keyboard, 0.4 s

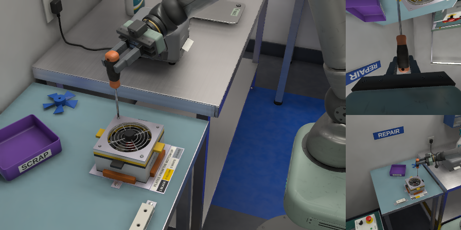R -136 540 815, -63 23 -74, 76 0 -65, 30. Base. Camera 1586, 0 65 76, 100 0 0

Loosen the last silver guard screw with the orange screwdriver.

> f4 x30
